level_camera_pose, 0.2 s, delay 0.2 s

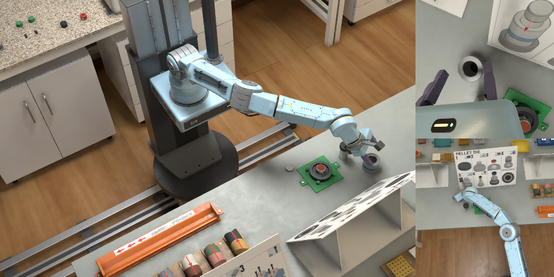R 429 1568 1112, 54 80 -26, -44 0 -90, 72. Camera 1649, -6 78 62, 100 8 0
R607892528554580474456500410072

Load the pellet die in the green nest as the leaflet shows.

R607893528554580473456500410072
